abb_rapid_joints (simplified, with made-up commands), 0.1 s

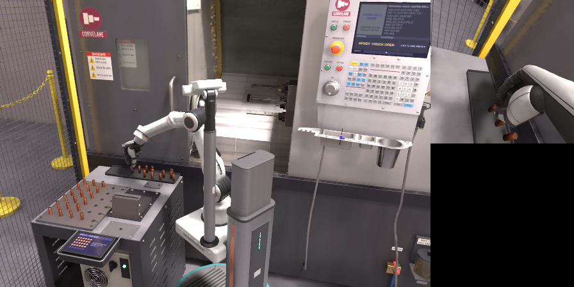R joints -13 16 103 -38 28 35, 717 128 919, 9 -2 -100, 99 -8 9, 18, tips 21 47 177, 34 86 178, 8 86 178, -14 57 94, -30 56 84. Torso joints 411. Base. Camera -1005 972 1863, 68 -61 -40, -66 -75 1
MoveAbsJ [-13.5,15.9,102.7,-38.4,27.7,35.3], v10, fine, tool0;
g_MoveTo 17.6;
Set_thumb [20.9,46.8,176.8];
Set_index [34.2,85.7,178.0];
Set_middle [8.5,85.9,177.7];
Set_ring [-13.9,57.2,93.5];
Set_little [-30.0,55.7,84.4];
Set_torso [410.9];
Set_base [0.0,0.0,0.0];

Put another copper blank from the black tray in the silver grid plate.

MoveAbsJ [-13.7,16.9,103.7,-40.7,25.8,39.0], v150, fine, tool0;
g_MoveTo 16.5;
Set_thumb [21.0,48.4,176.8];
Set_index [33.7,84.2,178.0];
Set_middle [8.5,84.8,177.7];
Set_ring [-14.0,57.2,93.2];
Set_little [-29.5,55.8,84.5];
